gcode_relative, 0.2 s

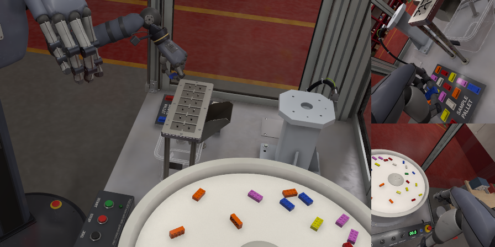R 611 -11 1378, 0 0 -100, 100 0 0, 96, tips 15 -12 123, 21 106 124, 4 106 125, -13 107 122, -28 104 102. L 192 588 887, -4 12 -99, -98 -18 2, 4, tips 19 -33 106, 19 -59 108, 6 -45 63, -11 -43 56, -22 -42 51. Base. Camera 1146 -297 1721, -55 56 -62, 68 73 6

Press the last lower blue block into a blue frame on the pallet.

T2 G91 G1 X-14.4 Y-1.2 Z-43.2 A0.4 B-1.5 C5.6 S0.0
